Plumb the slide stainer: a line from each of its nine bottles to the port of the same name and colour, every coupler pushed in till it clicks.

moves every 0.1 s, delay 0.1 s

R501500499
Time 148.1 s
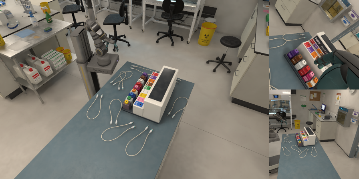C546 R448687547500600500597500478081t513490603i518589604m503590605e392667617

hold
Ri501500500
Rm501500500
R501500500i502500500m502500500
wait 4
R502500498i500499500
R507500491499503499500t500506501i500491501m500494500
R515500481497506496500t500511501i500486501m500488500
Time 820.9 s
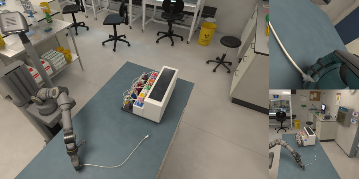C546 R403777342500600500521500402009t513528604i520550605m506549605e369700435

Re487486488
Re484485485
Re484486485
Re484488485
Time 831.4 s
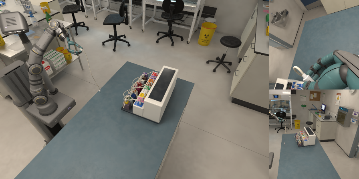C546 R409641473595529492474562426009t514528605i520550605m505549605e328667463

hold
hold
hold
hold
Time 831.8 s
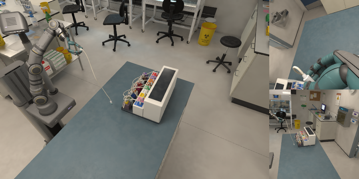C546 R409641473595529492474562426009t513528604i520549605m505549605e328667463

hold
hold
hold
hold
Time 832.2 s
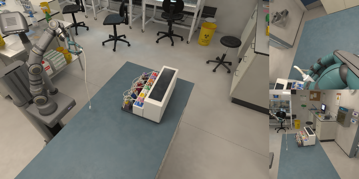C546 R409641473595529492474562426009t513528604i520549605m505549605e328667463

hold
hold
hold
hold
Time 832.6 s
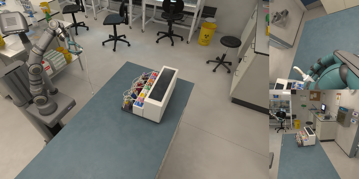C546 R409641473595529492474562426009t513528604i520549605m505549605e328667463

hold
hold
hold
hold
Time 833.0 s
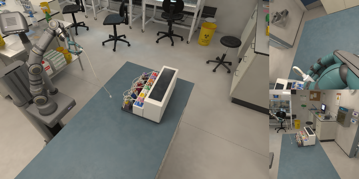C546 R409641473595529492474562426009t513528604i520549605m505549605e328667463

hold
hold
hold
hold
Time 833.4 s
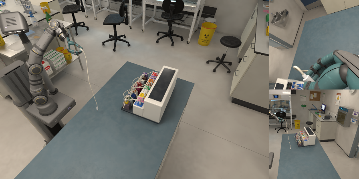C546 R409641473595529492474562426009t513528604i520549605m505549605e328667463

hold
B500501500
B498505500
B496512500
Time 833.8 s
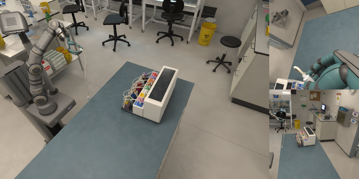C546 R409641473595529492474562426009t513528604i520549605m505549605e328667463

B494520499
B492528499
B489536499
B487543499
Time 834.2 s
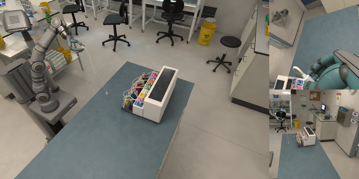C546 R411641481595529491474562426009t513528604i520549605m505549605e329667470

B485549499
B483554499
B481560499
R500499499 B480564499
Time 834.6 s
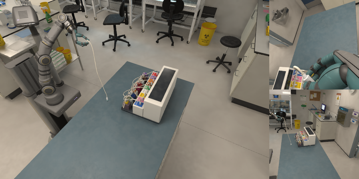C546 R416641501595529491474562426009t513528604i520549605m505549605e333667489

B479568498
B478571498
B477574498
B477575499
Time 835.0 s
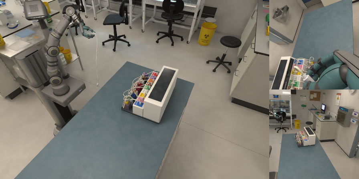C546 R422640528595529491474562426009t513528604i520549605m505549605e339667516

B477576499
B477576498
B477575498
B478572498
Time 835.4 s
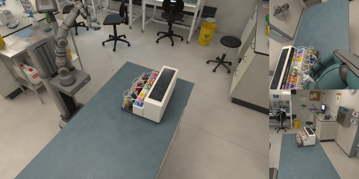C546 R429640559595529490473562426009t513528604i520549605m505549605e346667546

R500500498 B478570499
B479566499
B481563499
B483557498
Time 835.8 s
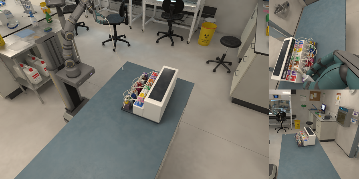C546 R435641587595529490473562426009t513528604i520549605m505549605e352667575

B484552498
B486545499
B488539500
B490532500
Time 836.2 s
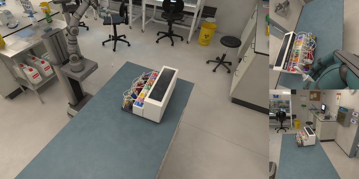C546 R440640607595529490473562426009t513528604i520549605m505549605e357667596

B492525499
B495517499
B497509500
hold
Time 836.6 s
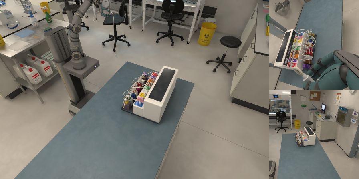C546 R442640615595529489473562426009t513528604i520549605m505549605e360667607

hold
hold
hold
hold
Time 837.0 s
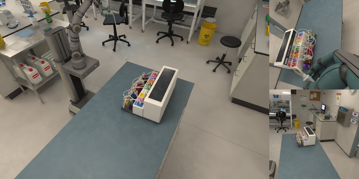C546 R442641616595529489473562426009t513528604i520549605m505549605e360667608

hold
hold
hold
hold
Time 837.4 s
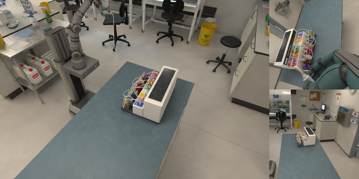C546 R442641616595529490473562426009t513528604i520549605m505549605e360667608

hold
hold
hold
Rm500494498
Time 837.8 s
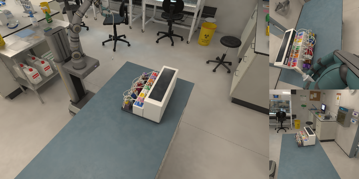C546 R442641616595529490473562426009t513528604i520549605m505549605e360667608

hold
hold
hold
hold
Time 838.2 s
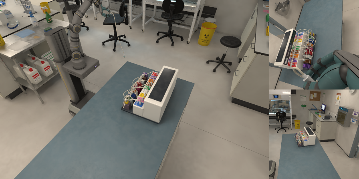C546 R442641616595529490473562426009t513528604i520549605m506549606e360667608

hold
hold
hold
hold
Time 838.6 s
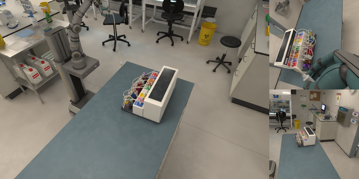C546 R442641616595529490473562426009t513528604i520549605m506549606e360667608

hold
R501505499
R502512499
R505527499
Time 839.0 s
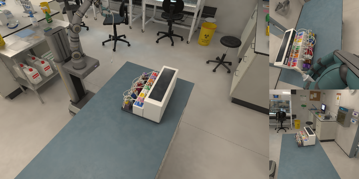C546 R442641616595529489473562426009t513528604i520549605m506549606e360667608

R507541499
R509557498
R508567498501502501500
R504573495501507503500
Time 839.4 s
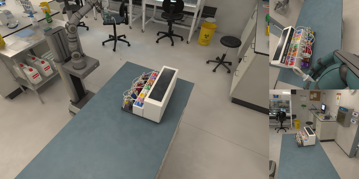C546 R444652616595529489473562426009t513528604i520549605m506550606e353666604

R497574492502514506500
R488571488502522509500
R480566485503529512500
R477562482503533513500
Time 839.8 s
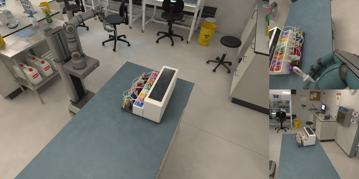C546 R443678614591535475458561433009t513528604i520549605m506550606e348665603

R480560478502534513500
R492555472500528510500
R508550465498520507500
R527544458496510502500
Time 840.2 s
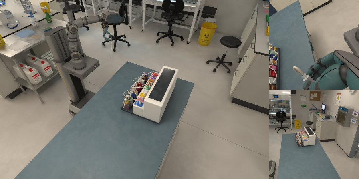C546 R437697606572545447431555453009t513528604i520549605m506550606e355666604

R541540452495502499500
R550537448494497497500
R553536447493495497500t502516494m499493497
R555535446492495496500
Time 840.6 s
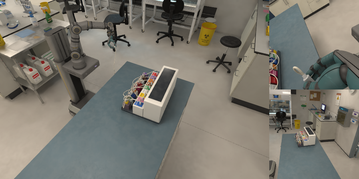C546 R448709593569543442428553454009t513528604i520549605m506550606e363667604

R555535447492494496500
R556535446492494496500
R555535447493494496500
R555535447492494496500
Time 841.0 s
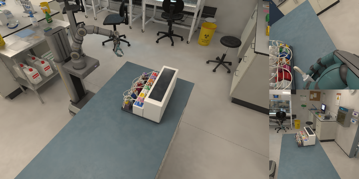C546 R468721574574535442433551445009t513528604i520549605m505549606e375672603

R555534448491493496500
R555530453488490496500
R554525459484487497500e538535497
R552517468478483497500
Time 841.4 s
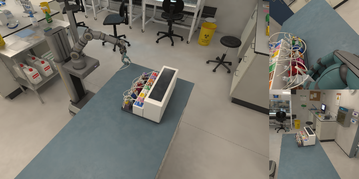C546 R485732558579526444439547436009t513528604i520550605m505549606e390681600

R551511474472480498500
R551506479468478498500t502517494m499491496
R551504482467477499500
R548505485469478499500
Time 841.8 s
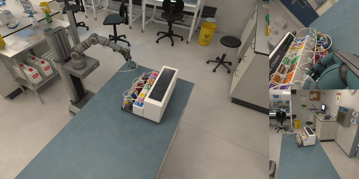C546 R502736550589509456455526414008t513528604i520550605m505549606e400693600

R543508487473480500500
R534512490480485500500
R526516493487490500500
R517515497
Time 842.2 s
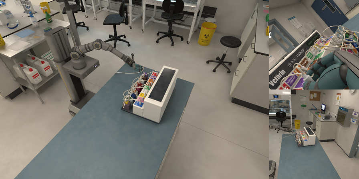C546 R515739546596500473473500404008t513528604i520550605m505549605e408706599

R510512498
R505507499
hold
hold
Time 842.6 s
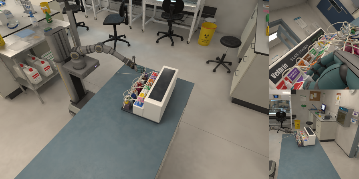C546 R519743546597498476476496403008t513528604i520550605m505549605e410714597

hold
hold
hold
R499498500
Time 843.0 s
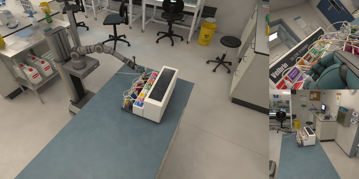C546 R519743546597498476476496403008t513528604i520550605m505549605e410715597

hold
hold
hold
hold
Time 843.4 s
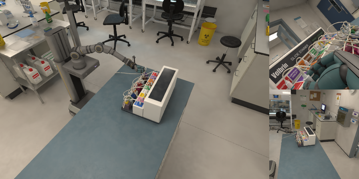C546 R519743546597498476476496403008t513528604i520550605m505549605e410714597

hold
hold
R499500500
R499502500499500501500
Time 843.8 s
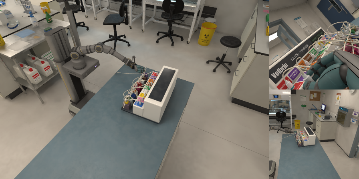C546 R519743546597498476476496403008t513528604i520550605m505549605e410714597

R499504500
R500506499
R500507499499500501500
R499507499
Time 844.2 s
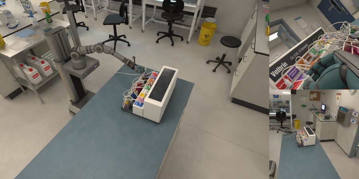C546 R519744546597499476476495403008t513528604i520550605m505549605e410715598

R499508499500500501500
R499508499
R500508499
R500507499
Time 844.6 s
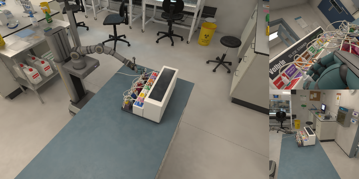C546 R519747546597500476476495403008t513528604i520550605m505549605e411716597

R499506499
hold
hold
hold
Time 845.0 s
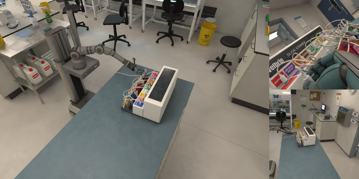C546 R519749546597500476476495403008t513528604i520550605m505549605e411718597

hold
hold
R500503500t502521492i499490497m500489495
R500506500t504532483i497484493m499484491
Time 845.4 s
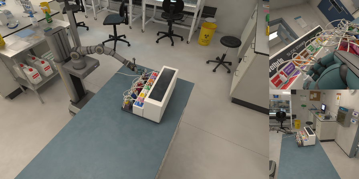C546 R519749546597500476476495403008t513528604i520550605m505549605e411718597

R500509499t505539477i496481491m499480488
R499510499t505539476i497480490
R499512499
R500515499t504539476m497479488
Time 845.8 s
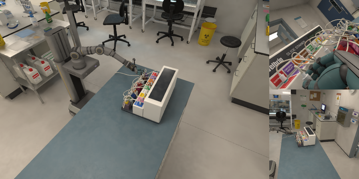C546 R519750546597499476476495403007t515529604i522549605m506548605e411719597

R500518499
R500520499
R500519499i498478490
hold
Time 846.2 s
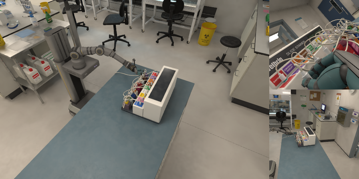C546 R519751546597498476476494403007t518530604i518550605m507549606e412721597

hold
hold
hold
R500507499t501538477
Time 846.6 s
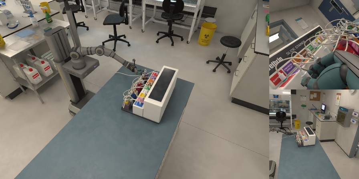C546 R519751546597498477476493403007t520530604i521550606m507549606e412722597

R500499500t498530484i496484493m497485491
R500497500t494508496i499498498m498499497
R500498499502500501500t493490500i500510499m499510499
Rt495486500i501511499m500512499
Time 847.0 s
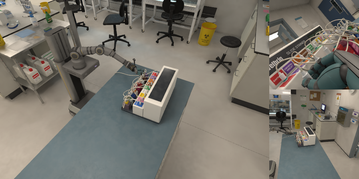C546 R519750546597500477477494403009t517530604i519552605m506551605e411720597

R498499498t495485501i501511500m499513500
R494499499t498492500i500505500m499511500
R488499501t500498500m499509500
R477499502i500499500m499508501
